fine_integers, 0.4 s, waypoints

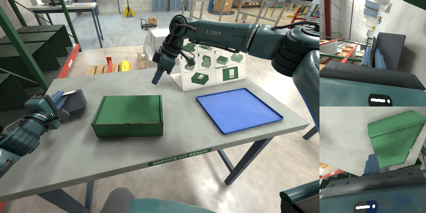R 591 -119 951, 10 40 -91, -97 24 0, 0. L 609 238 925, 98 -20 -6, -6 -2 -100, 13. Base. Camera 113 -19 1249, 72 -18 -67, -24 -97 0
59069,-11914,95082,-17114,21940,3734,0,60935,23800,92530,-11727,13864,-13482,1340,0,0,0

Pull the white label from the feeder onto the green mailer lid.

58974,-11985,95199,-17120,21901,3641,0,53412,18256,95102,-10266,14379,-14753,948,6,-1,1
